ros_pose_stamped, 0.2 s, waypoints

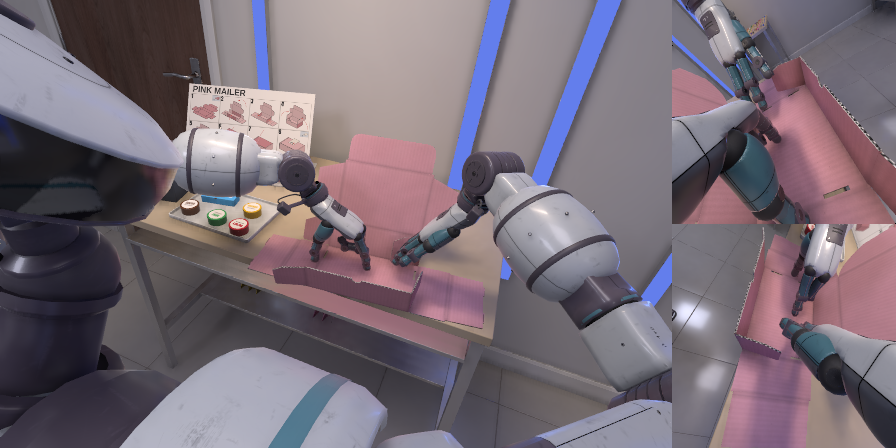R 733 -248 869, -10 -37 -93, 23 90 -38, 35, tips 73 128 92, 37 177 120, 7 190 125. L 729 1 820, 2 -1 -100, -20 98 -1, 76, tips 23 8 152, 22 -121 155, 8 -55 93. Base. Camera 43 -249 1445, 76 30 -58, 39 -92 4
right_pose: {position: {x: 0.7332, y: -0.2485, z: 0.8690}, orientation: {x: -0.123, y: -0.973, z: 0.192, w: 0.026}}
right_gripper: {position: 0.0351}
right_thumb: {thumb_x: 0.0728, thumb_y: 0.1281, thumb_z: 0.0916}
right_index: {index_x: 0.0372, index_y: 0.1769, index_z: 0.1198}
right_middle: {middle_x: 0.0073, middle_y: 0.1903, middle_z: 0.1251}
left_pose: {position: {x: 0.7286, y: 0.0012, z: 0.8200}, orientation: {x: -0.100, y: 0.995, z: -0.004, w: 0.008}}
left_gripper: {position: 0.0757}
left_thumb: {thumb_x: 0.0234, thumb_y: 0.0083, thumb_z: 0.1519}
left_index: {index_x: 0.0221, index_y: -0.1211, index_z: 0.1549}
left_middle: {middle_x: 0.0084, middle_y: -0.0545, middle_z: 0.0926}
base: {forward: 0.0000, left: 0.0000, turn_left: 0.000}

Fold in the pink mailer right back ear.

right_pose: {position: {x: 0.7358, y: -0.2360, z: 0.8611}, orientation: {x: -0.145, y: -0.971, z: 0.189, w: 0.032}}
right_thumb: {thumb_x: 0.0723, thumb_y: 0.1284, thumb_z: 0.0924}
right_index: {index_x: 0.0371, index_y: 0.1769, index_z: 0.1198}
right_middle: {middle_x: 0.0072, middle_y: 0.1907, middle_z: 0.1246}
left_pose: {position: {x: 0.7279, y: 0.0022, z: 0.8090}, orientation: {x: -0.101, y: 0.995, z: -0.003, w: 0.007}}
left_gripper: {position: 0.0738}
left_thumb: {thumb_x: 0.0258, thumb_y: 0.0069, thumb_z: 0.1529}
left_index: {index_x: 0.0228, index_y: -0.1188, index_z: 0.1554}
left_middle: {middle_x: 0.0084, middle_y: -0.0545, middle_z: 0.0925}
base: {forward: 0.0000, left: -0.0001, turn_left: 0.000}
